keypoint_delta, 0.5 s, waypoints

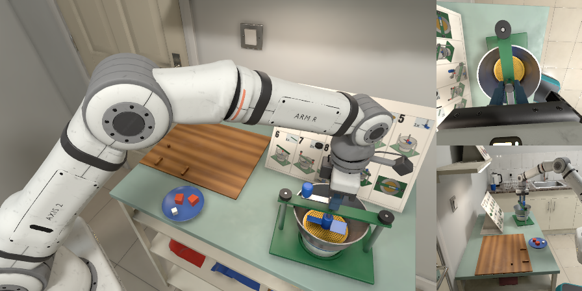R 222 507 361, 1 100 0, -36 1 -93, 21. Base. Camera 693, -6 66 75, 100 8 0

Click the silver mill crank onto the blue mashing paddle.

R501496501491499481506499518 B500500500
